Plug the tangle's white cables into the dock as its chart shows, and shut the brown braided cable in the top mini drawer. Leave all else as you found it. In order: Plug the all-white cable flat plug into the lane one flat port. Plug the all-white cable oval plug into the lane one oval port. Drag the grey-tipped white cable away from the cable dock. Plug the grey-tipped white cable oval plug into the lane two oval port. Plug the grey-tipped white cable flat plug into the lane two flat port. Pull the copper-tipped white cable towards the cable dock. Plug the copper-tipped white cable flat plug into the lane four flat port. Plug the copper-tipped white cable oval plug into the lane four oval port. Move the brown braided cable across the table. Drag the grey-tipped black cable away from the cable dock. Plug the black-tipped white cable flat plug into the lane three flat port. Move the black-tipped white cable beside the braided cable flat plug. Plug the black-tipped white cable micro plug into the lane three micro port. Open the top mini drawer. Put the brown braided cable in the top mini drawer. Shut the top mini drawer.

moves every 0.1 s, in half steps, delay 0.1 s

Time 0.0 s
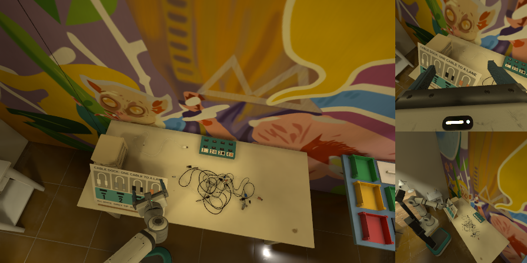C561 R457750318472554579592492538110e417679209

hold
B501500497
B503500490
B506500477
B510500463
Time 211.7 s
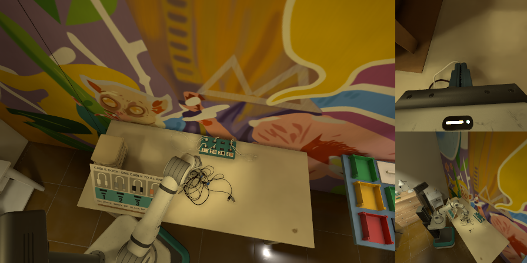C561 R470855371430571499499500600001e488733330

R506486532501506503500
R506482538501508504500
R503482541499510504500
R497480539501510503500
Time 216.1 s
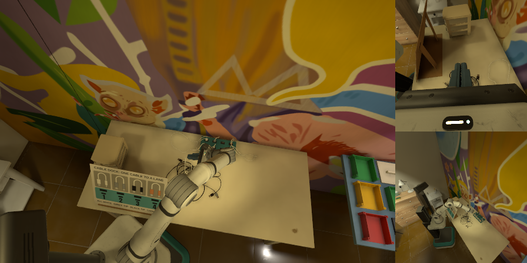C561 R501790370421557521525500597001e493706301

R499484497
R500494500
hold
hold
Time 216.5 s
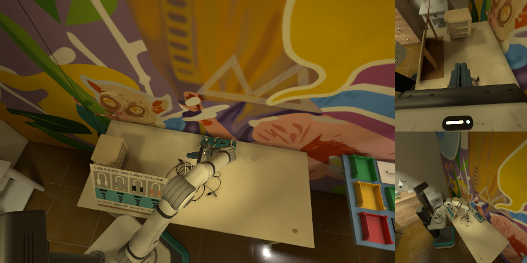C561 R500785369421557520525500597001e491704299

hold
hold
hold
hold
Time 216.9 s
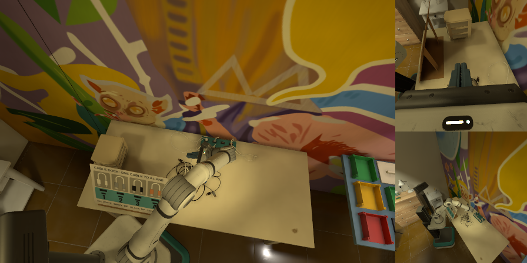C561 R500785369421557520525500597001e491704299

hold
R500432500
R500390500
R497494497
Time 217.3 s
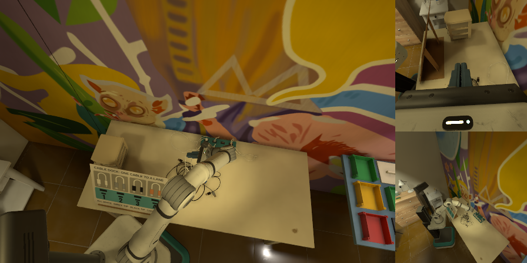C561 R500780370420557520525500597001e490702298

R500610500
R504526506
R500392500
R493466489
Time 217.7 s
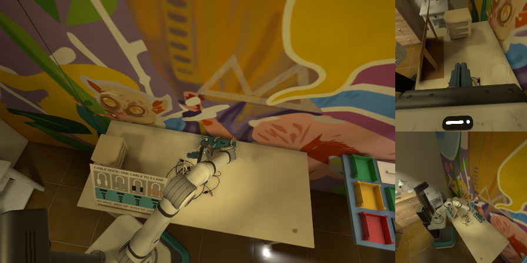C561 R501783370420557520525501597001e490703299

R499606497
R508536509
R500380500
R491372489
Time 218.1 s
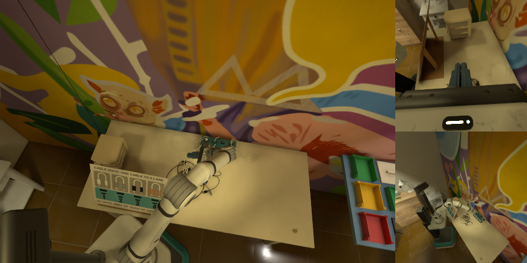C561 R501783371420556520525501597001e490703299

R497464497
hold
hold
R497498495500500500500
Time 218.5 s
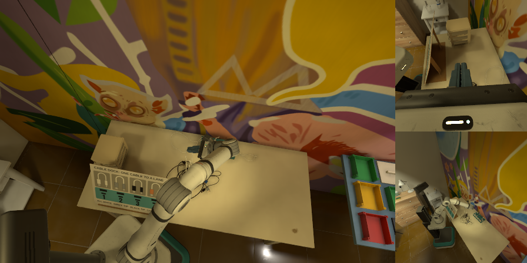C561 R500768370421557520525500597001e487698295

hold
hold
hold
hold
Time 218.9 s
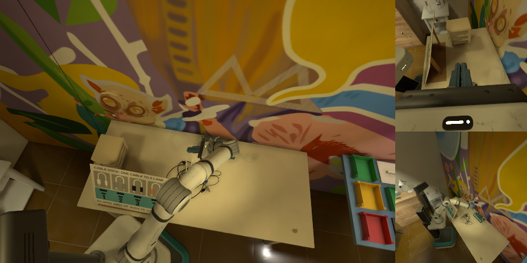C561 R500768369421557520525500597001e487699295

hold
hold
hold
hold
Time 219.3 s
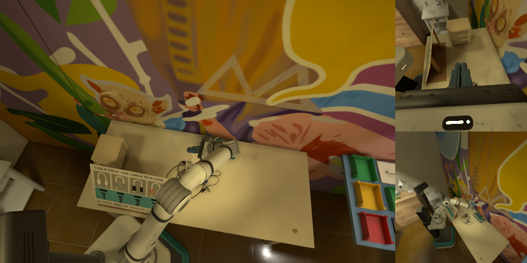C561 R500768369421557520525500597001e487699295

hold
hold
hold
hold
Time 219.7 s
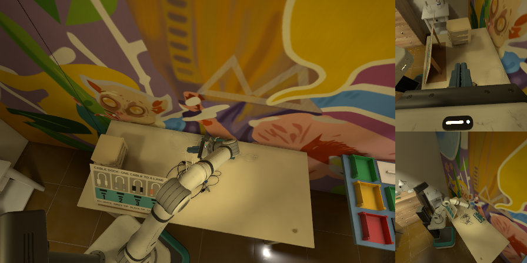C561 R500768369421557520525500597001e487699295

hold
hold
hold
R511446497
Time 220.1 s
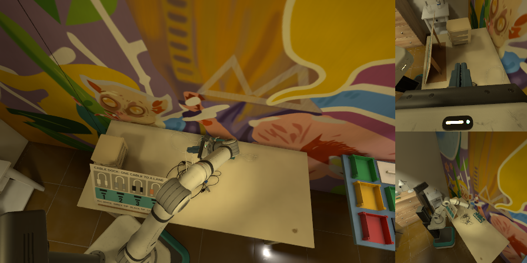C561 R500768369421557520525500597001e487699295

R518414497
R496508499
R475608504
R494528504
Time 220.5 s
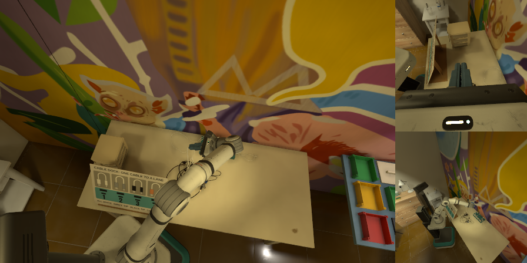C561 R501761369421558521525500597001e486698294

R523398495
R516412489
R496504499
R495536509
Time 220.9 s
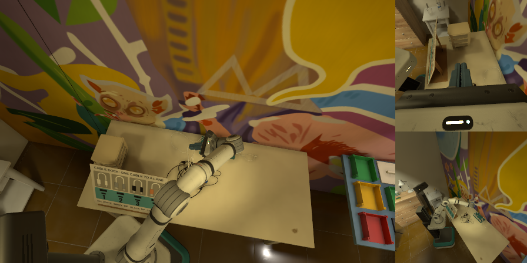C561 R502756368421558521525499597001e486697293

R497514501
hold
hold
hold
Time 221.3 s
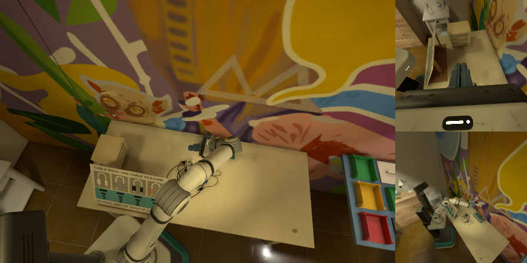C561 R501761369421557520525500597001e486698294

hold
hold
hold
hold
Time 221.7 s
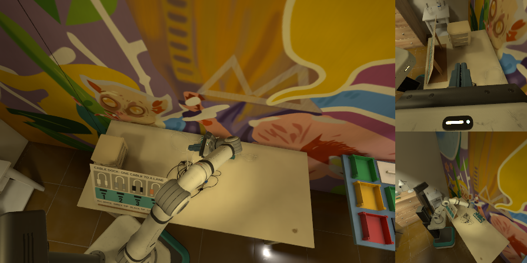C561 R501761369421557520525500597001e486698294

hold
R506500496500502500500
R515502492
R530506485500504500500
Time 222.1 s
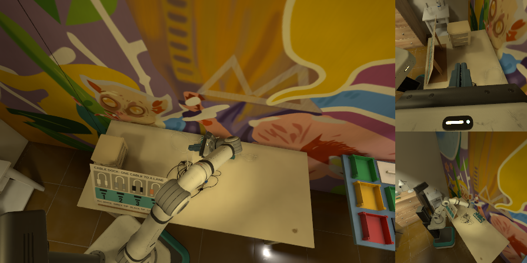C561 R502761369421557521525500597001e486698294

R542508480500508500500
R556510472500510500500
R564514467500512500500
R568522466500514500500
